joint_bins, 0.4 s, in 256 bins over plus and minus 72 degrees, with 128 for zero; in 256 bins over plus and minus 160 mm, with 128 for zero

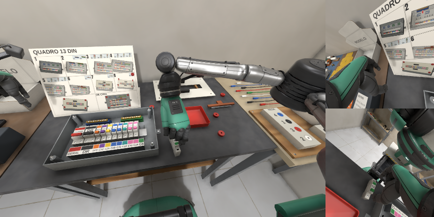R joints 98 37 -89 108 125 -105 -110, 331 -99 102, 0 0 -100, -99 -12 0, 34, tips 15 13 124, 15 81 126, 7 43 74, -10 40 66, -22 39 59. L joints 102 81 -86 106 61 -80 62, 524 437 150, 0 0 -100, -82 -58 0, 32, tips 15 -14 125, 15 -79 125, 6 -44 74, -10 -40 66, -21 -39 60. Torso joints 234. Base. Head -9 38. Camera 144 -13 426, 69 -12 -72, -15 -99 2

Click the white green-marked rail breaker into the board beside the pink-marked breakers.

127 128 128 128 127 128 128 90 128 128 128 128 128 128 128 128 128 128 128 128 128 128 128 128 128 128 128 128 128 128 87 128 128 128 128 128 128 128 128 128 128 128 128 128 128 128 128 128 128 128 128 128
